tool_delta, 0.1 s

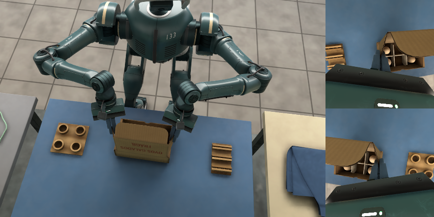R -147 1028 453, 9 90 -42, -98 0 -21, 2. L 77 1030 426, -19 90 -39, -91 0 42, 2. Base. Camera 1189, 3 88 47, 100 -4 0

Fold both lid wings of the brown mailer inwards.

R499492502492500516501 L500507500507499482501 B500500500
